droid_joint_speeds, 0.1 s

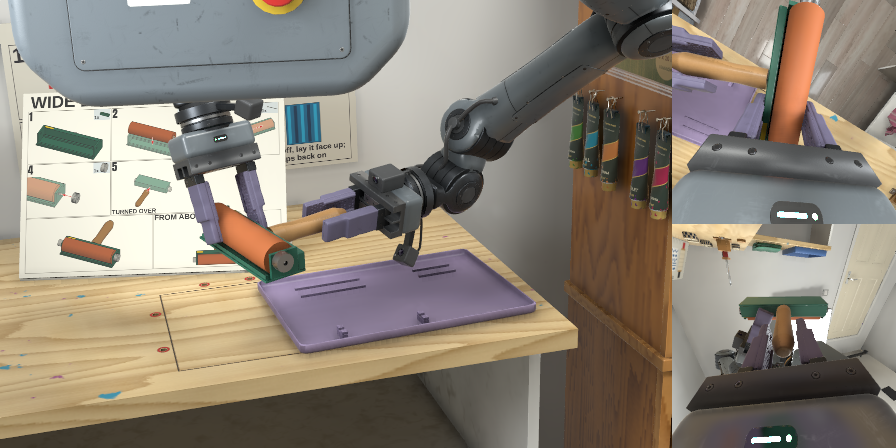R joints 58 45 -103 90 -35 65 2, 293 -82 1019, -54 84 -3, -81 -53 -24, 35. L joints 88 23 -111 121 -58 3 -143, 268 23 1024, -29 -21 -93, -55 84 -2, 52. Torso joints 649. Base. Camera -947 -81 1444, 94 -1 -33, -3 -100 -4

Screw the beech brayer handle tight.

[0.25, -0.03, -0.46, 0.03, 0.63, 0.11, -1.91, 0.63, -0.12, 0.12, 0.00, -0.16, 0.13, 0.27, -0.26, 0.87, 0.000, 0.000, 0.000, 0.00]
